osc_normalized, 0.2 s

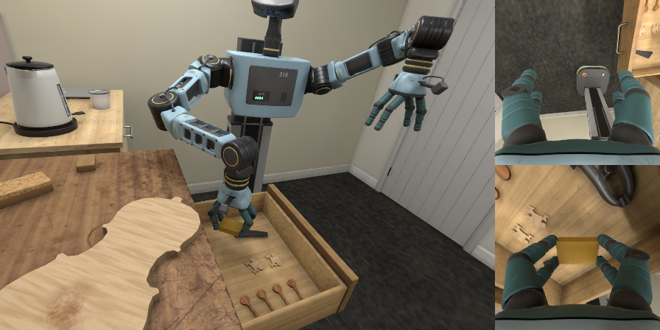R 542 -223 818, -1 -1 -100, -51 -86 1, 54, tips 19 -35 131, 19 36 131, -19 35 131, -19 -35 131. L 522 212 1111, 0 0 -100, 0 -100 0, 112, tips 19 66 131, 19 -66 131, -19 -66 131, -19 66 131. Camera 1037 -364 1279, -84 28 -47, 26 96 11

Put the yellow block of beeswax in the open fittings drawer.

[-0.001, 0.001, -0.211, 0.000, 0.000, 0.000, 0.30, 0.000, 0.000, 0.000, 0.000, 0.000, 0.000, 0.000, 0.000, 0.000, 0.000, 0.000, 0.000, 0.000, 0.000, 0.000, 0.000, 0.000, 0.000, -1.00, 0.000, 0.000, 0.000, 0.000, 0.000, 0.000, 0.000, 0.000, 0.000, 0.000, 0.000, 0.000]
